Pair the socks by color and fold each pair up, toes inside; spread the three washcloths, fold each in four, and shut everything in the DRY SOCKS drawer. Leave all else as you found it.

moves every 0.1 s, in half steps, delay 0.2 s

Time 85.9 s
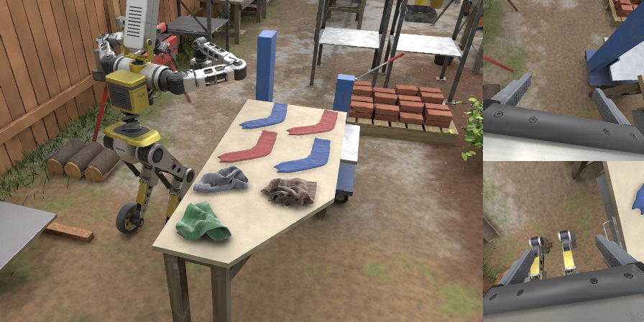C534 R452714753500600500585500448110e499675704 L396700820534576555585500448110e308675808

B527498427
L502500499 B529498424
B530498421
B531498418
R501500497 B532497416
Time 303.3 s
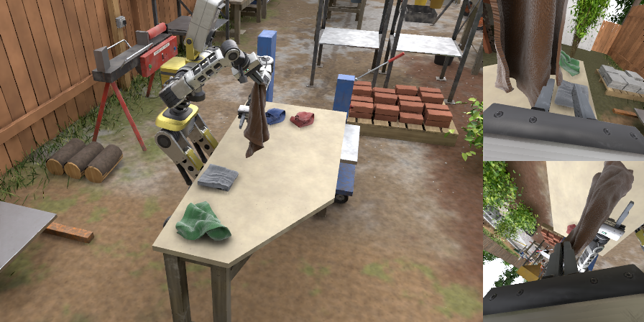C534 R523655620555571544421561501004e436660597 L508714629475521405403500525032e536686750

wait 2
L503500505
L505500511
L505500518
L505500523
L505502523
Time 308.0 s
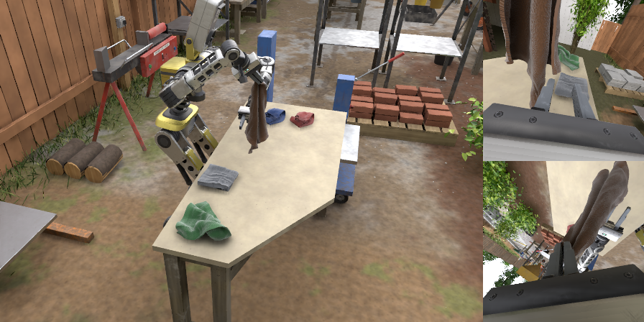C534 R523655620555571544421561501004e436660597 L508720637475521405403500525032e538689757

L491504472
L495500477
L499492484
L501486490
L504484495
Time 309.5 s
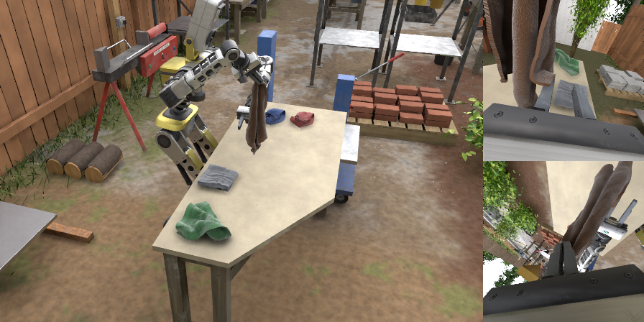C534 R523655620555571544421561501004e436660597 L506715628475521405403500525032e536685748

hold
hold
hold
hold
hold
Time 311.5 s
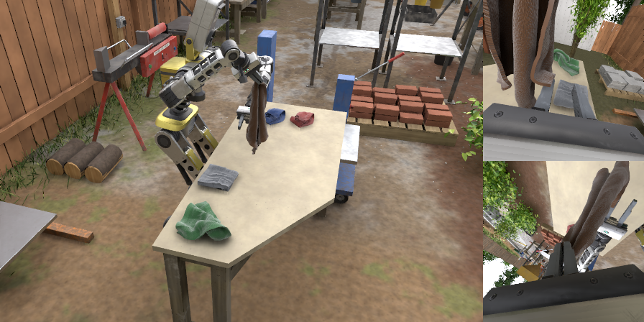C534 R523655620555571544421561501004e436660597 L506715628475521405403500525032e536686748

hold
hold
L500504500
L500508500
L502512499
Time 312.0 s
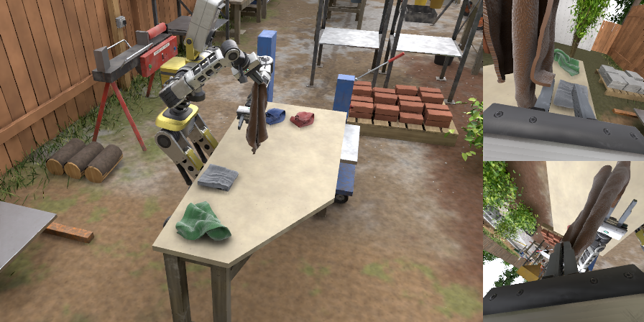C534 R523655620555571544421561501004e436660597 L506715628475521405403500525032e536686748

L502514499
L503514501
L504514499
L506514498
L508514497
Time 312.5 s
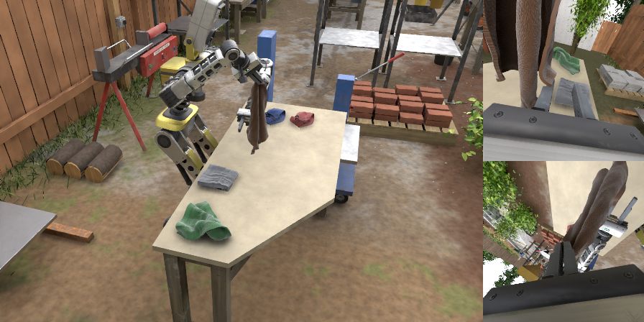C534 R523655620555571544421561501004e436660597 L507718628475521405403500525032e535689749

L508510497
L508506497
L508502497
L505502497
hold
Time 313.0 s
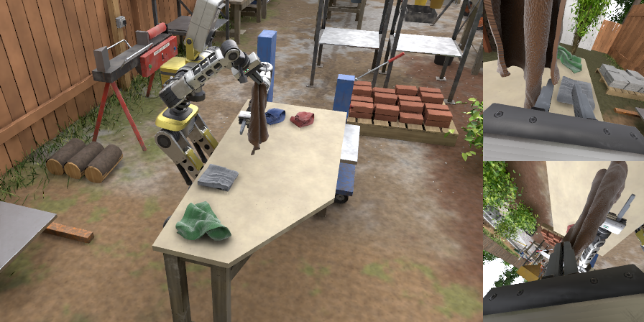C534 R523655620555571544421561501004e436660597 L509721627475521405403500525032e535694749

hold
hold
hold
hold
hold
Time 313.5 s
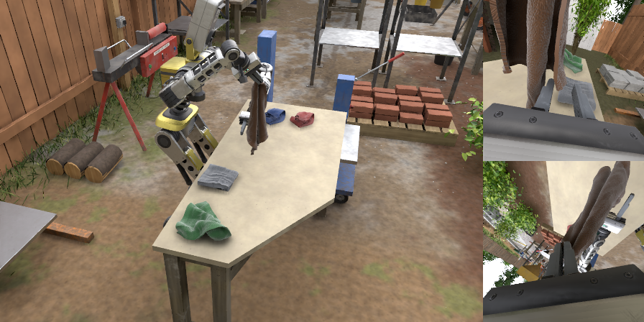C534 R523655620555571544421561501004e436660597 L509721627475521405403500525032e535695749

hold
hold
hold
hold
hold
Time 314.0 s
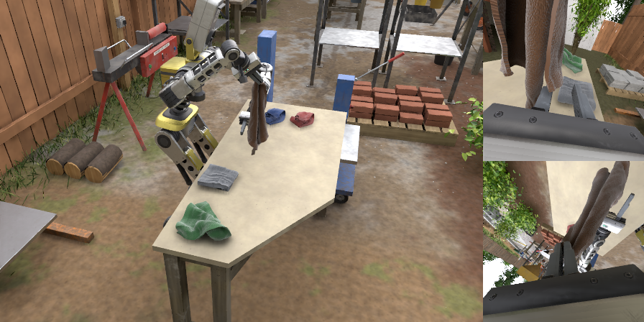C534 R523655620555571544421561501004e436660597 L509721627475521405403500525032e535695749

hold
hold
hold
hold
hold
hold
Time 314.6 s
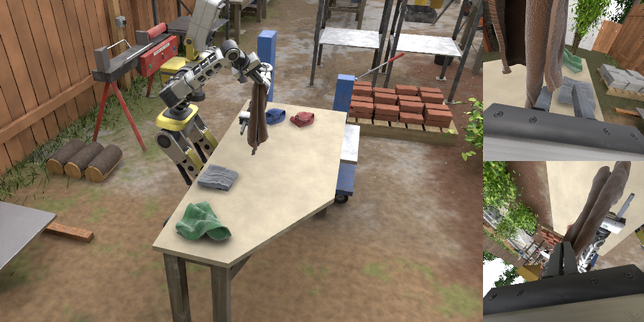C534 R523655620555571544421561501004e436660597 L509721627475521405403500525032e535695749

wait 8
L504498502
L507496503
L508496505
L508494505
L508490505
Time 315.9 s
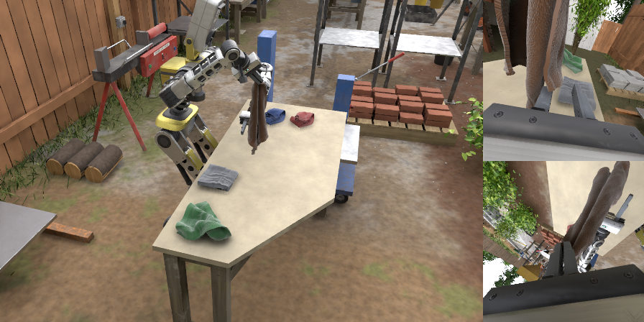C534 R523655620555571544421561501004e436660597 L510721628475521405403500525032e535695749

L508486505
L505486504
L502486503
L502484503
L502484503
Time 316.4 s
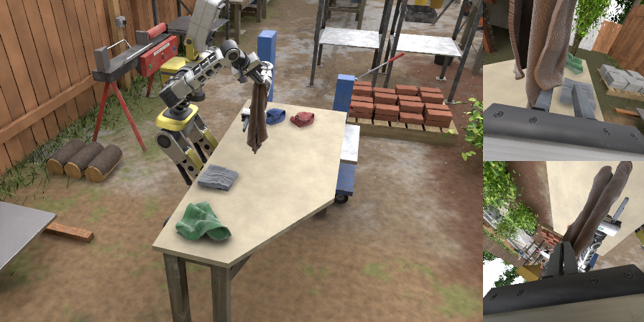C534 R523655620555571544421561501004e436660597 L512718629475521405403500525032e536694751

L501488502
L502492499
hold
L500498500
hold
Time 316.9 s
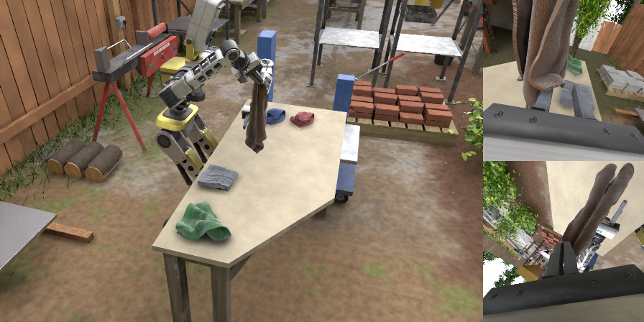C534 R523655620555571544421561501004e436660597 L512715629475521405403500525032e536691751

hold
hold
hold
hold
hold
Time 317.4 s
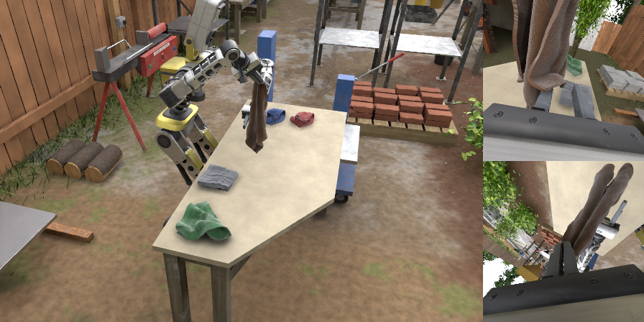C534 R523655620555571544421561501004e436660597 L512714629475521405403500525032e536690751

hold
hold
hold
hold
hold
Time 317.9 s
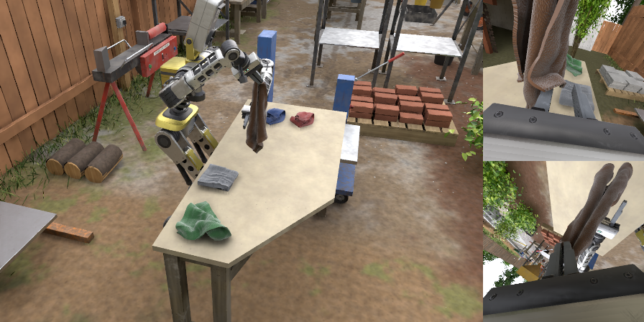C534 R523655620555571544421561501004e436660597 L512714629475521405403500525032e536690751

hold
hold
hold
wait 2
L500498500502498506500
L498498501503496515500
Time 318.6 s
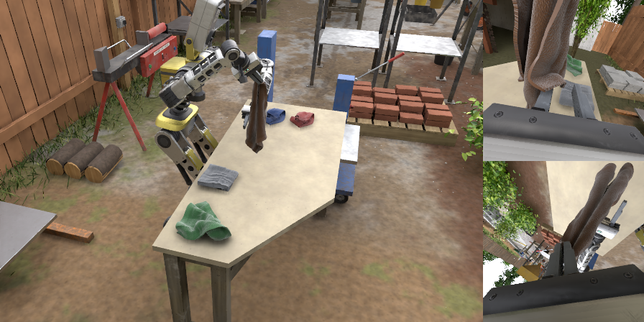C534 R523655620555571544421561501004e436660597 L512714629475521405403500525032e536690751

L497496499506496524500
L497496499508494531500
L497494499509492532500
L497494499509492535500
L499492498509492535500
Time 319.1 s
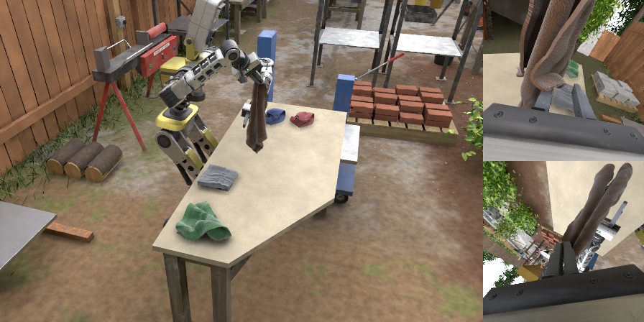C534 R523655620555571544421561501004e436660597 L512714629475521405404480521032e536689751

L499496498509492535500
L499494498510494534500
L499494498510494534500
L500492500507492533500
L500494500507492533500
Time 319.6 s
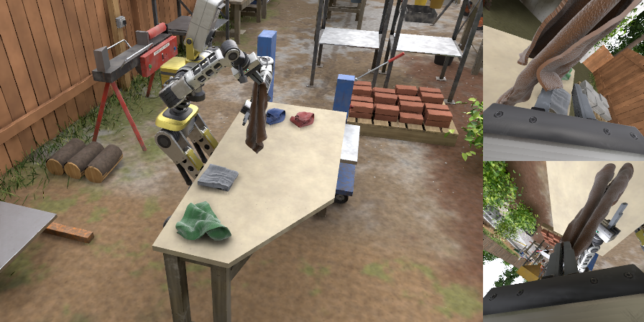C534 R523655620555571544421561501004e436660597 L511712629475521405415449511032e536687751

L502496499509492535500
L501496497510492534500
L501494497509492532500
L502494499507494533500
L502494499509494535500
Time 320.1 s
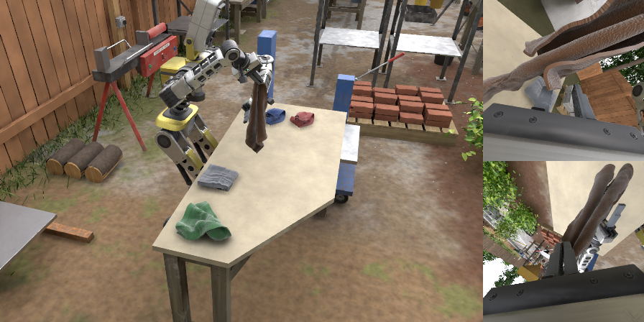C534 R523655620555571544421561501004e436660597 L512711628476521405435424500032e536685750

L503496498509492532500
L502496499508494526500
L502496499505496518500
Re500498500 L502498499502498511500e501508502
hold
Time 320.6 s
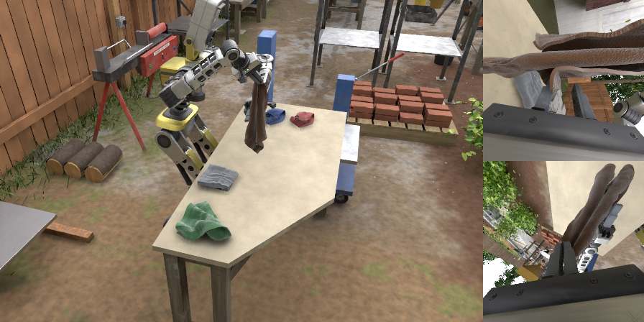C534 R523655620555571544421561501004e436660597 L512709628475521405459409491032e536684750

hold
hold
hold
hold
hold
hold
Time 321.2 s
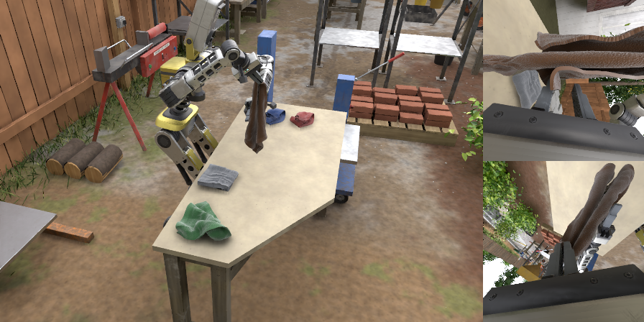C534 R523655620555571544421561501004e436660597 L512709628475521405462408490032e536685750

L503500501500500500494
L503502501
L504504499
L504506499500500500494
L504506499
L504504499500500500494
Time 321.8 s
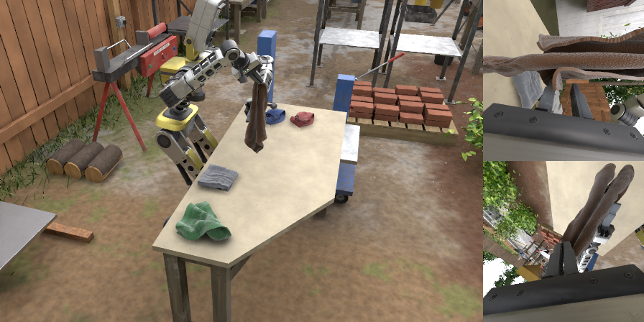C534 R523655620555571544421561501004e436660597 L513710628475521405462408490020e536685750

L504504499
L503504501500500500495
L503504501
L503504501500500500497
L503504501
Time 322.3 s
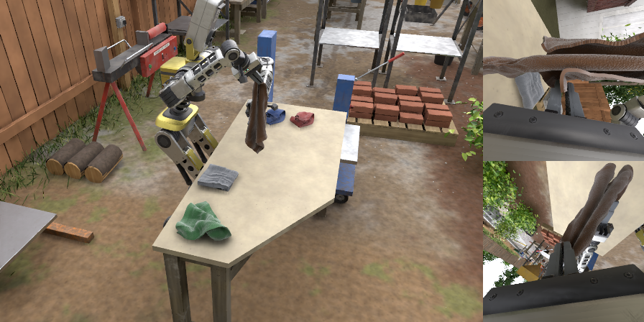C534 R523655620555571544421561501004e436660597 L514711628475521405462408490009e536687750

L503502501500500500497
hold
hold
L500500500500500500504
hold
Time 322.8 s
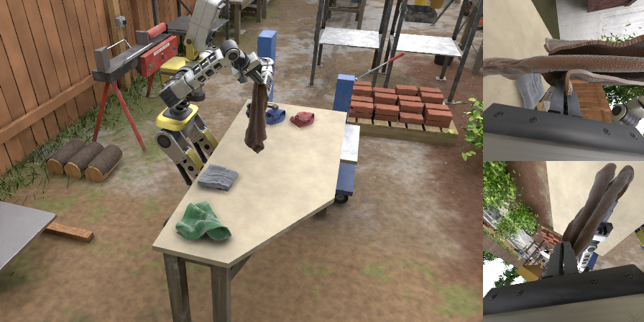C534 R523655620555571544421561501004e436660597 L514712628475521405462408490003e536688751

hold
hold
hold
hold
hold
hold
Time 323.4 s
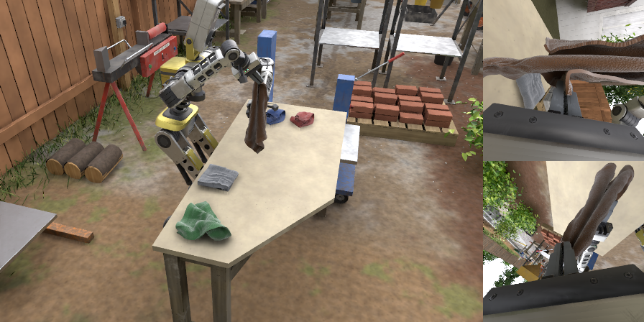C534 R523655620555571544421561501004e436660597 L514712628475521405462408490003e536688751

hold
R499502503501502502500 L502502511501502494500
R497506507 L505502526504504488500
R495512510501506504500 L507502543507508481500
R492514513500508507500 L506502553511512476500
R491514515498508508500 L508502559511512473500
R493516514498506508500 L508500559511512473500
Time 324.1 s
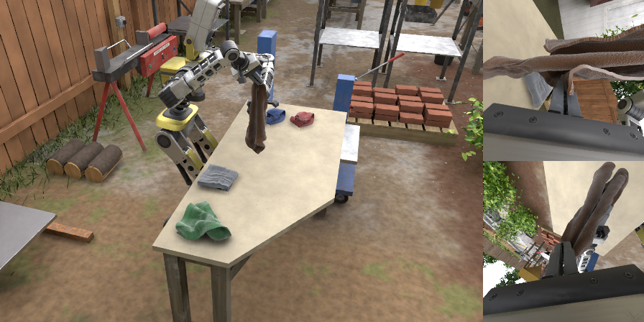C534 R522657621555572542419559503004e435661596 L515712635474527407452413489003e538684755

R493516514501506509500 L509502561511512473500
R492516513501506509500 L511500560511514473500e502468547
R490516514500508507500 L512496562511514473500e500472548
R493516514500508507500 L513490563511512473500e497464550
R493514514499506510500 L511484564510512472500e492458550
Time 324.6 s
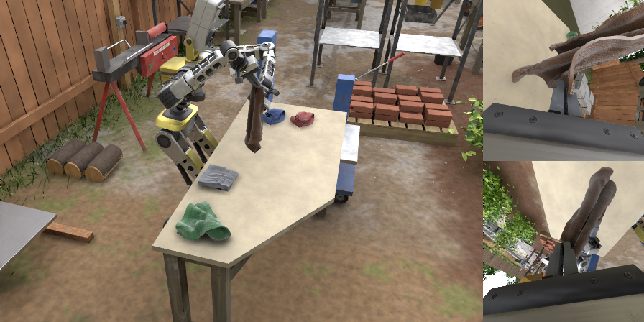C534 R520661625551577539415553508004e434661596 L518712651472543414431429487003e539673767

R493516514499506510500 L514480565510512472500e489460553
R493516514500508507500 L516476564511512473500e487462549
R491514515500508507500 L514472562511514473500e485464546
R491514515500506507500 L514470558510514475500e484466544
R493516514498506508500 L513470553510512475500e483470540
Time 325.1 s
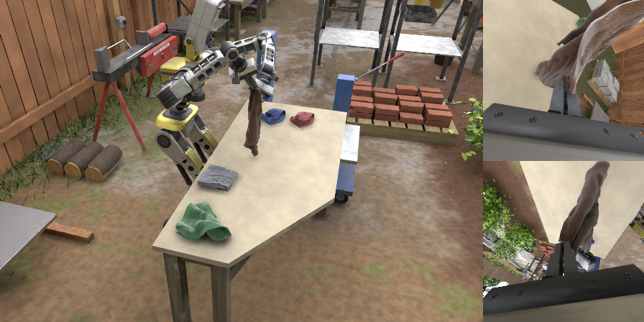C534 R518665629548580535413547514004e433661596 L522707668476557422414450490003e537663781

R493516514499506510500 L512468552511512473500e481470536
R493516514501508509500 L511466550511512473500e480472535
R493516514500508507500 L512462547511512473500e479472530
R492514513500506507500 L511462543511514473500e479472526
R490516514501506509500 L510464541510514472500
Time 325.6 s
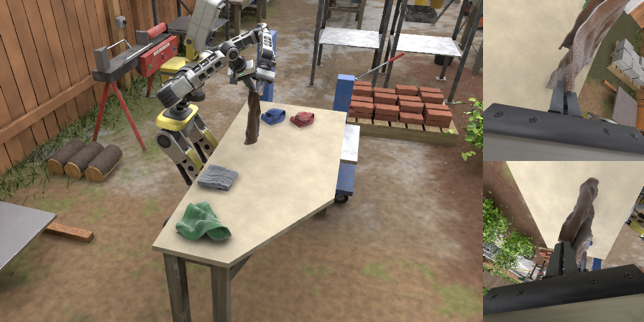C534 R516669633544584532410540519004e433661596 L525698683483570430404473497003e532654792

R493516514499508510500 L510464537509512473500
R493516514498508508500 L509466535510512475500
R493516514500506507500 L508468531511512473500
R492516513500506507500 L507470529511512473500
R491514515501506509500 L504472528511512473500
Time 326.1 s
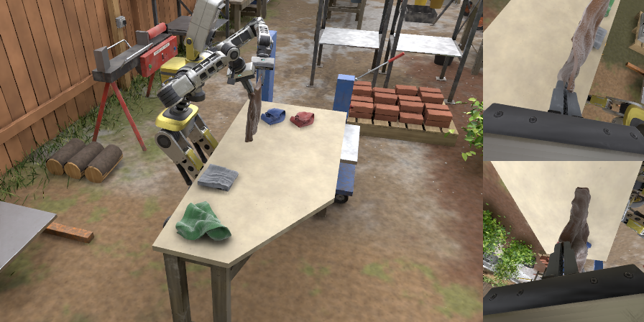C534 R514674637540587528409533525004e434660597 L528689693493579439400497507003e526648798

R491514515499508510500 L503472527511512473500
R493516514498508508500 L503474522510512475500
R495512510499506506500 L501480516507510478500e484480505
R495508508501504504500 L500486512506508484500
R498504504 L501492504503504491500
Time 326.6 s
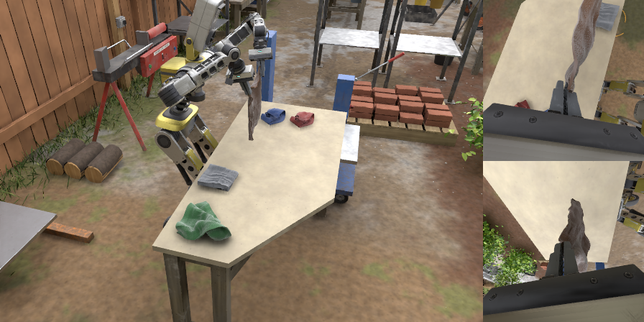C534 R512678641535590525409527531004e435660597 L529681700507584447404520519003e522643801

hold
hold
R500500500 L500500500
hold
hold
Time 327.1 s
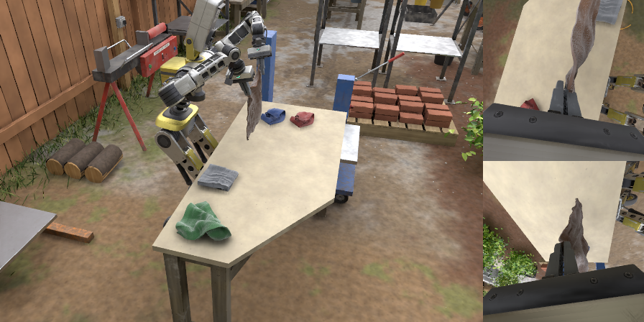C534 R511678641534591525409525532004e435659597 L529680701511585448406525522003e520641801

hold
hold
hold
hold
hold
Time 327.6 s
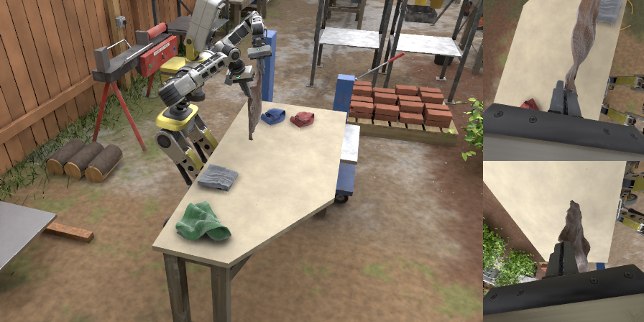C534 R511678641534591525409525532004e435659597 L529680701510585448406525522003e520641801

hold
hold
hold
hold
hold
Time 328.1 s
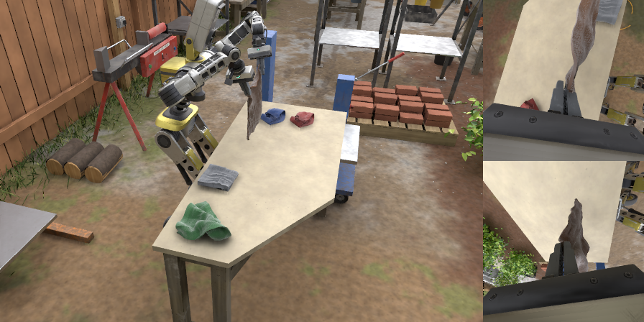C534 R511678641534591525409525532004e435659597 L529680701510585448406525522003e520641801

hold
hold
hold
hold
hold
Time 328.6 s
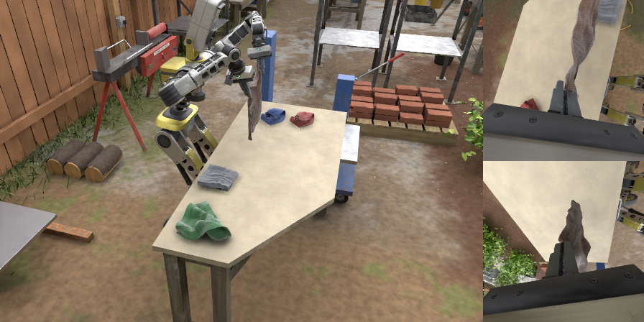C534 R511678641534591525409525532004e435659597 L529680701510585448406525522003e520641801

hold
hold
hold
R498500501 L498500501
R489506502 L491506504498500501500
